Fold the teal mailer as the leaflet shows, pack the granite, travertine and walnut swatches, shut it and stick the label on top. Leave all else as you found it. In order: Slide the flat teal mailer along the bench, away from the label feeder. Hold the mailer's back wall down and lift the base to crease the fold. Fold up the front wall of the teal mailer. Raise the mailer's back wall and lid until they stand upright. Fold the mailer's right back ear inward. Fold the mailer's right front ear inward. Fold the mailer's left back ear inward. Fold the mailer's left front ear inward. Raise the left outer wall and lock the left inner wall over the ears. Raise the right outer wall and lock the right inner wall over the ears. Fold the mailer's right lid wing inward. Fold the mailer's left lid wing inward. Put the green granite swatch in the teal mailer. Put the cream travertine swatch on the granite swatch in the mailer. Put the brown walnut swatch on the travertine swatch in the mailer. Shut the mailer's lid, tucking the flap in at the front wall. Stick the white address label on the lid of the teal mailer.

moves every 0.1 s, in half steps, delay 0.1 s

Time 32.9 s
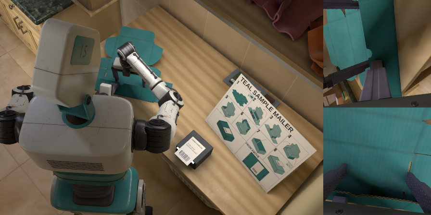C561 R474856485501600506598500478127e521801425 L456849478518555581488583446000e370803430

L501530510498500501500
L501530510
hold
hold
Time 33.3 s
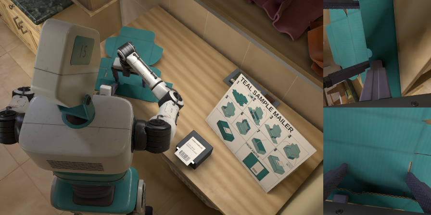C561 R474856485501600506598500478127e521802425 L456850478518554582489584447000e370804430

hold
hold
hold
hold
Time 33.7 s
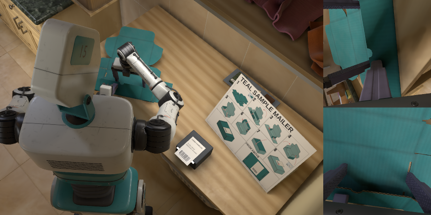C561 R474856485501600506598500478127e521802425 L456850478518554582489584447000e370804430

hold
hold
hold
hold
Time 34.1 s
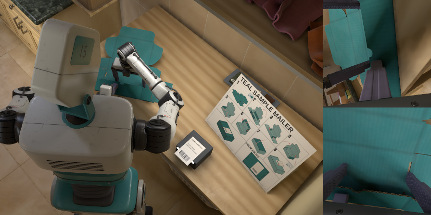C561 R474856485501600506598500478127e521802425 L456850478518554582489584447000e370804430

L500524506
hold
hold
hold
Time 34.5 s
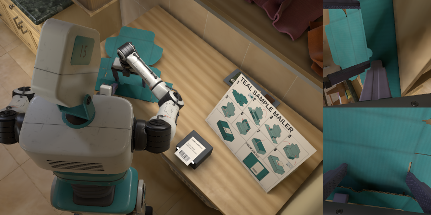C561 R474856485501600506598500478127e521802425 L456850478518554582489584447000e370804430

hold
hold
hold
hold
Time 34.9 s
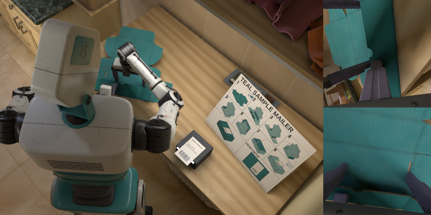C561 R474856485501600506598500478127e521802425 L456850478518554582489584447000e370804430

hold
hold
hold
hold
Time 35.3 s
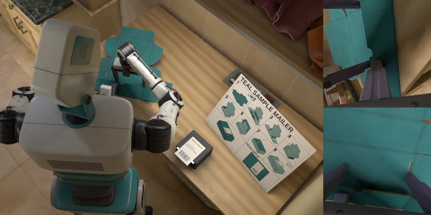C561 R474856485501600506598500478127e521802425 L456850478518554582489584447000e370804430

hold
hold
hold
hold
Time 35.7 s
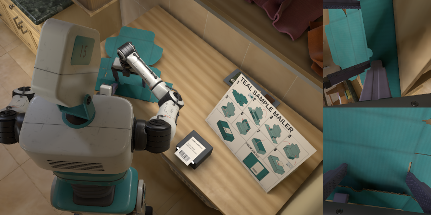C561 R474856485501600506598500479127e521802425 L456850478518554582489584447000e370804430

hold
hold
hold
hold
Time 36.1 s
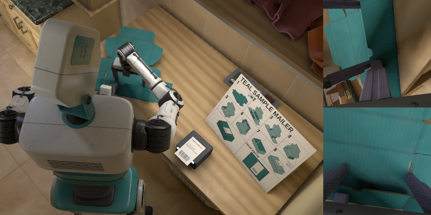C561 R474856485501600506598500479127e521802425 L456850478518554582489584447000e370804430

hold
hold
hold
hold
